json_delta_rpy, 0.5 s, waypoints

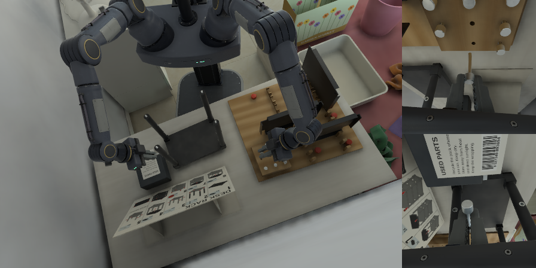R 599 -111 159, -18 41 -89, -92 -40 0, 5. L 579 312 121, 9 -58 -81, 98 18 -2, 12. Base. Camera 852 252 1092, -34 -17 -93, -5 98 -17

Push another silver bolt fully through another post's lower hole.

{"right": {"position": {"x": 0.0, "y": 0.2, "z": 0.1}, "grip": 0.00}, "left": {"position": {"x": -56.0, "y": -31.5, "z": 75.3}, "rotation": {"roll": -15.4, "pitch": 13.4, "yaw": 23.3}, "grip": 0.00}}
